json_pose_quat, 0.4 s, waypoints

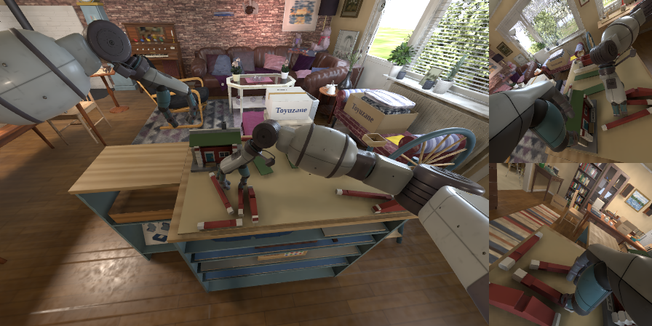R 653 -14 904, 0 0 -100, 7 100 0, 31, tips 22 32 153, 29 83 154, 6 83 154. L 759 149 1139, 0 0 -100, -50 87 0, 31, tips 21 -32 153, 30 -83 155, 6 -83 155. Base. Head -6 42. Camera 212 -9 1417, 74 -8 -67, -11 -99 0
{"right": {"position": [0.653, -0.014, 0.904], "rotation": [0.000, -0.035, -0.999, 0.002], "gripper": 0.031, "thumb": [0.022, 0.032, 0.153], "index": [0.029, 0.083, 0.154], "middle": [0.006, 0.083, 0.154]}, "left": {"position": [0.759, 0.149, 1.139], "rotation": [0.000, -0.259, 0.966, 0.000], "gripper": 0.031, "thumb": [0.021, -0.032, 0.153], "index": [0.030, -0.083, 0.155], "middle": [0.006, -0.083, 0.155]}, "base": [0.000, 0.000, 0.000], "head": [-0.106, 0.735]}

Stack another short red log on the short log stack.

{"right": {"position": [0.668, -0.015, 0.902], "rotation": [0.001, -0.035, -0.999, 0.002], "gripper": 0.030, "thumb": [0.020, 0.033, 0.154]}, "left": {"position": [0.760, 0.149, 1.139]}}
